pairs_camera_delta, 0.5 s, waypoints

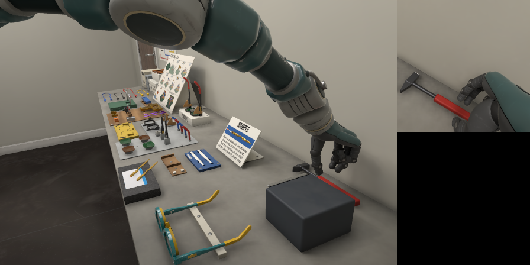R 296 80 623, 8 91 41, 94 -21 27, 29, tips 15 25 124, 23 68 126, 6 69 125, -10 41 66, -22 39 60. Base. Camera 382, -7 -93 -35

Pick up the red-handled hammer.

position x=+12 y=+28 z=+46 rotation rx=+0.4 ry=+1.0 rz=-1.8 grip=-6 thumb thumb_x=+0 thumb_y=+2 thumb_z=+0 index index_x=+0 index_y=-1 index_z=+0 middle middle_x=+0 middle_y=-2 middle_z=+0 ring ring_x=+0 ring_y=+0 ring_z=+0 little little_x=+0 little_y=+1 little_z=+0 | base forward=+0 left=+1 turn_left=+0.0
